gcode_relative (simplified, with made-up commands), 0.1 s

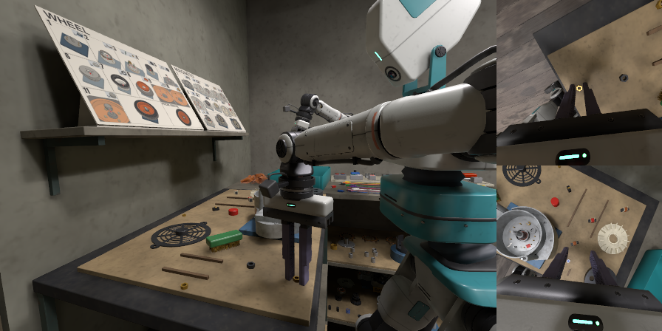R 428 -321 1063, 37 5 -93, 14 -99 0, 54. L 404 253 875, 1 0 -100, 90 -44 1, 20. Base. Camera 413 709 1153, 18 -98 -11, -98 -18 -3

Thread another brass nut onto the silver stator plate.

T2 G91 G1 X0.0 Y0.0 Z0.0 A0.0 B0.0 C0.0 S0.2
